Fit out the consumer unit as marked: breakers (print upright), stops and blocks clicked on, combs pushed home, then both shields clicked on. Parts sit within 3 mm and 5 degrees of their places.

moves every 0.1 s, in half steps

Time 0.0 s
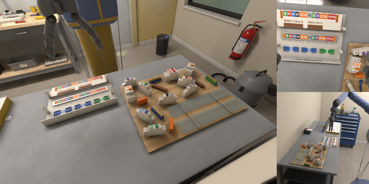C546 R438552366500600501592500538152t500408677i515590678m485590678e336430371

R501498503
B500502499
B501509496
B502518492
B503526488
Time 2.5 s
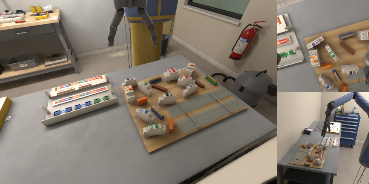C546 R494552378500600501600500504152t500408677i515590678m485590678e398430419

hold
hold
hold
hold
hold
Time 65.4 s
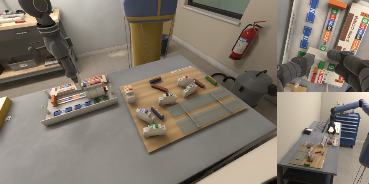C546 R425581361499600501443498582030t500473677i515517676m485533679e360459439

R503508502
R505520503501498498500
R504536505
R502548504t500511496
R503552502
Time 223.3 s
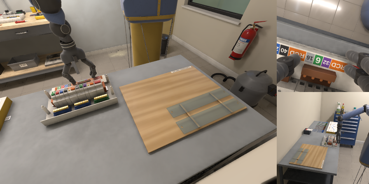C546 R418607389500600500581500558085t500446677i515553678m485553678e344477454

hold
Rt500504500i500496500m500496500
Rt500512500i500488500m500488500
Rm500488500
Rt500512500i500488500m500488500
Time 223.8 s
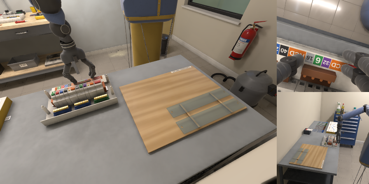C546 R418607389500600500582500558067t500455677i515544678m485545678e344477454

Rt500512500i500488500m500488500
Rt500512500i500488500m500488500
Rt500502500i500499500m500499500
Rt500510497i500492498m500492498
Rt500504500i500496500m500496500
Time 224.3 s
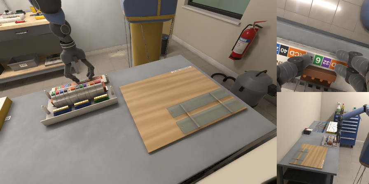C546 R418607389500600500582500558045t500466677i515533678m485534678e344477454

Rt500510498i500493499m500493499
Rt500519494i500485496m500485496
Rt500502500i500498500m500498500
Rt500494502i500502501m500502501
R504496498
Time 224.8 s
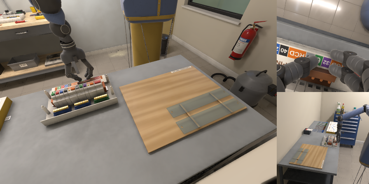C546 R418607389500600500582500558025t500477675i515524677m485524677e344477454

R507496490
R510496482e511494483
R513498477
R514496476
R512496479
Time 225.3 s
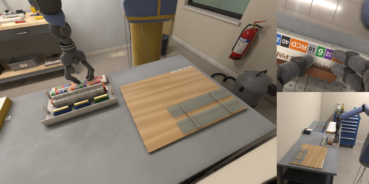C546 R421607384500600500582500558034t500471677i515527678m485528678e348476450

R507496486
R507498493
R504496498
R503496499
R501496506
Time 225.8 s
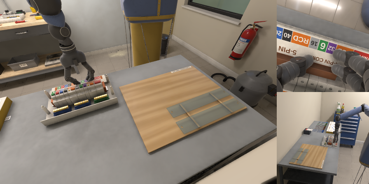C546 R421607381500600500582500558034t500471677i515527678m485528678e349476448

R500498510
R499498509
hold
hold
hold
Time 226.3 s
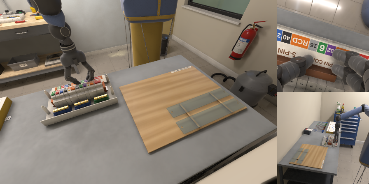C546 R421607382500600500582500558034t500471677i515527678m485528678e348476449

R503486502
R502478504
R501482503
hold
hold
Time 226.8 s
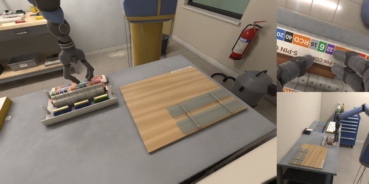C546 R421604383500600500582500558034t500471677i515527678m485528678e348475450

hold
R503478502t500491500i500509500m500508500
R503456502t500487500i500514500m500513500e497482508
R507432500t500488500e499470509
R518422495500496500500e503468502
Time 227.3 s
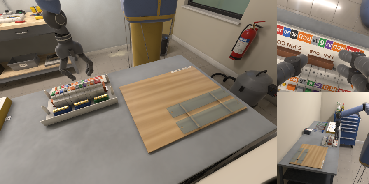C546 R422594382500600499581500558058t500459677i515540678m485539678e347471451

R549432478502488501500i500503500e526468469
R585450456502482501500e557468430
R607474442501476503500e579474408
R614490439501470503500e585484406
R614498442500468500500e588486412
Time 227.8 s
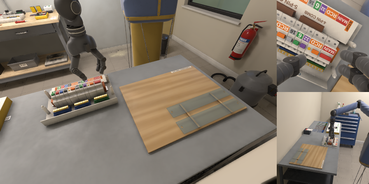C546 R446586368499600500567500574061t500458677i515541678m485541678e364463433

R613496444500466500500
R611494442500462500500
R613496444500462500500
R614498442500460500500e605494431
R614496439498458499500e607492437
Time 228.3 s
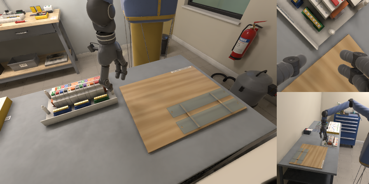C546 R476586352499600502537499593061t500458677i515541678m485541678e392460411

R614494439497458501500e611494442
R614496442499460502500e616498446
R613496444500460500500e620502451
R613498444500460500500e620504458
R611498442498462499500e624506463
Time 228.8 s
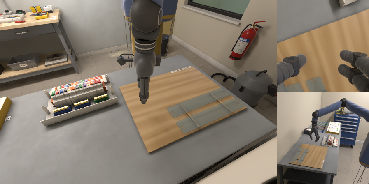C546 R506586335498600502499498600061t500458677i515541678m485541678e424458397

R612496441498464499500
R612496441500466500500
R614498442499468502500
R614502442497470501500
R606510446498476499500
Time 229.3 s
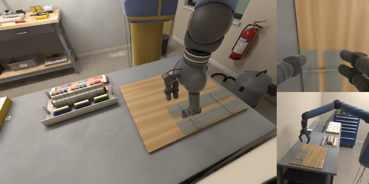C546 R536587319497600502469497595061t500458677i515541678m485541678e461461391

R577532461498482499500
R547552476497490501500
R517554490497496501500
R504540498
R499520502e506516499
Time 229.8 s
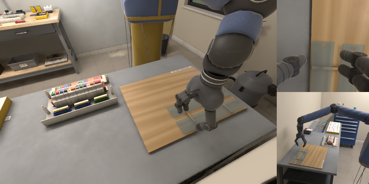C546 R545598314497600502462497593061t500458677i515541678m485541678e478471390

hold
hold
hold
R504510505
R506522506
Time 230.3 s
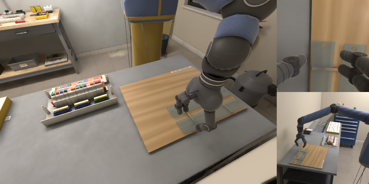C546 R546600314497600501463498593061t500458677i515541678m485541678e479471390

R504536505
R501544503
R501540503
R502526501
R503512502
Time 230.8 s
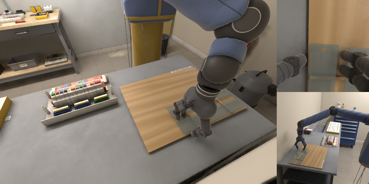C546 R546610314497600502463498593061t500458677i515541678m485541678e480478389

R502506504
R502500501
R502500501
R503500499
hold
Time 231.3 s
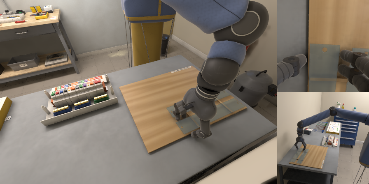C546 R546611314497600501463498593061t500458677i515541678m485541678e481479389

hold
hold
R501498503
R499500504
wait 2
R501500503m500501501
hold
Rm500502501
Rt500505500i500495500m500496500
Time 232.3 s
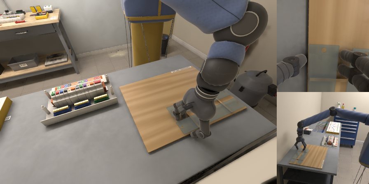C546 R546611314497600502463497593061t500458677i515541678m485540678e481480389

Rm500495500
Rt500505500
Rt500505500i500495500m500495500
Rt500500499i500501500m500495500
Rt500505499i500497500m500497500
Rt500518495i500486497m500487497
Rt500531490i500476494m500477494
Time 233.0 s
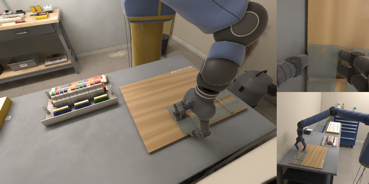C546 R546611314497600502463497593052t500463676i515537678m485538678e481480389

Rt500535487i500472492m500472492
Ri500471491m500472492
Rt500534487
hold
hold
R501492503499500497500
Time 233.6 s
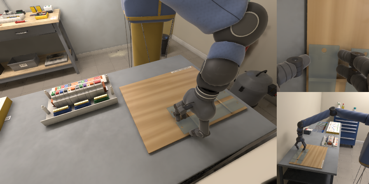C546 R546611314497600502463497593049t500465676i515536678m485537677e481480389

R501482503502500494500
R502466501503500492500
R501452503504500493500
R501436503
R499424504
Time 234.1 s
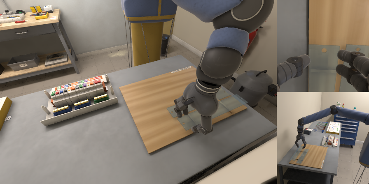C546 R546602314502600504463497593049t500465676i515536678m485537678e476474389

R484408509501500498500
R460406516
R424434523e421448507
R394470532
R379492536
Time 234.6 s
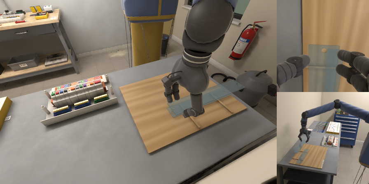C546 R531584318502600504463497593049t500465676i515536678m485537678e456459391

R378498538
R379498539
R382496539
R382496539e399490528
R379498539e400490534
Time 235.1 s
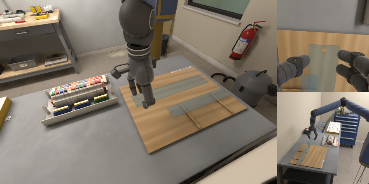C546 R498584328503600504463497593049t500465676i515536678m485537678e424455398

R381496538e403494536
R381496538e403498540
R381496538e406500543
R381498538e408500547
R381498538e413498550
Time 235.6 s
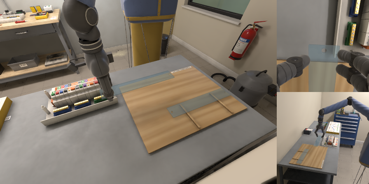C546 R465584338503600504463497593049t500465676i515536678m485537678e396452411

R381496538
R381496538
R382496539
R381496538
R381496538e420530562
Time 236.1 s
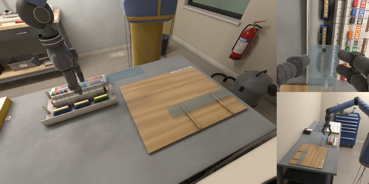C546 R432584348503600504463497593049t500465676i515536678m485537678e373453428

R381496538e423534564
R382496539e433522563
R382496539e440516563
R385498538e448514559
R401506532
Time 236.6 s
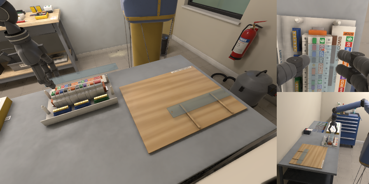C546 R399584358503600504463497593049t500465676i515536678m485537678e353458447

R424512523e467532535
R454522515e475546519
R477526509
R494516506
hold
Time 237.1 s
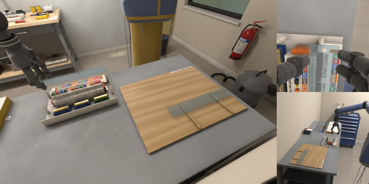C546 R386590361503600505463497593049t500465676i515536678m485537678e347465453

R503494502
R502494501501500498500
hold
hold
R504508501
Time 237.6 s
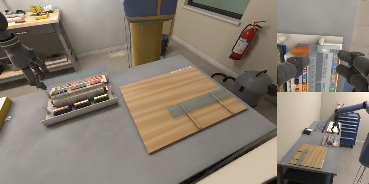C546 R386590361503600505463496593049t500465676i515536678m485537678e347465453

R503522499500502500500
R502528501
R502526501
R502520501
R504514501
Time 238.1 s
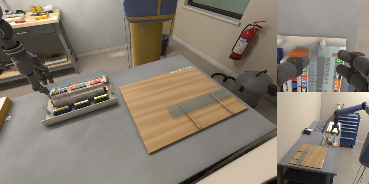C546 R387597361503600505463496593049t500465676i515536678m485537678e348468451

R504508501
R503504499
R502504501
R501506503e502518494
R502506504e497526498
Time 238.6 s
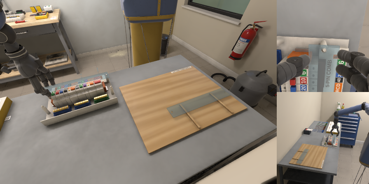C546 R387600360502600505463496593049t500465676i515536678m485537678e349470450

R502506504e497526498
hold
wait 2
R502496501
Rt500526492i500478495m500478495
Rt500509498i500492499m500493499
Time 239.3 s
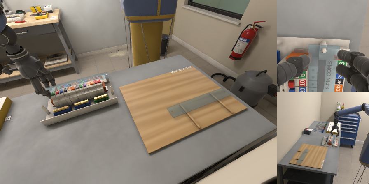C546 R387601361503600505463496593050t500465676i515536678m485537678e348473450

R503494502t500499500i500501500m500501500
Rt500498500i500502500m500502500
R502492501t500497500i500503500m500503500
R502480501t500497500i500504500m500504500
R504464505t500490500i500508500m500508500
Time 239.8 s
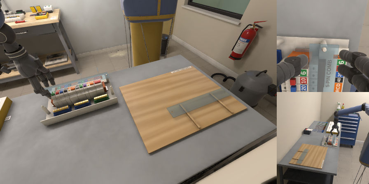C546 R387599360503600505463496593058t500460676i515540678m485541678e348472450

R518452517t500492500i500506500m500505500
R534452532499500502500
R556468552498500503500m500501500
R574488569496500502500
R582498575496500502500e490500518
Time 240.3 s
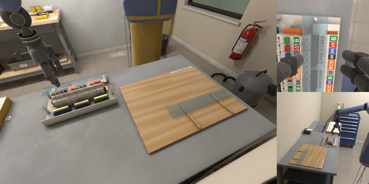C546 R400591373501600502464499593070t500453676i515545678m485545678e344470456

R579500573496500502500
R568508560497500501500
R549516545
R528524526
R511524512500500500500
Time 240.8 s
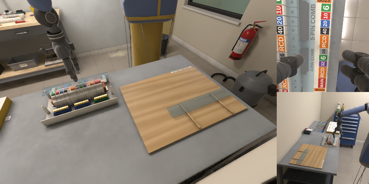C546 R413596384500600500464500593070t500453676i515545678m485545678e343471457

R504520505
R503516502
R503514502
R501520503t500499501
R499524504
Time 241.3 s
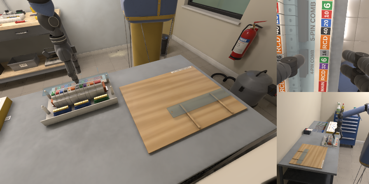C546 R413599384501600498464502593068t500455675i515545678m485545678e343473458

R501528503t500498502
Rt500497502
Rt500495503
hold
Rt500493503
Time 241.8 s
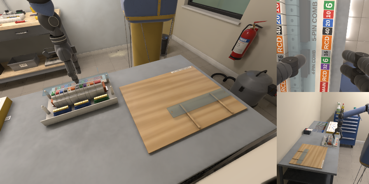C546 R414599384502600495464506593066t500457675i515545678m485545678e342475460

R500522507t500492503
R500508507t500491503e515492474
R501488506t500491503e517482475
R509456501509502504500t500492502e516474480
R524428500508508503500t500498500e513470485
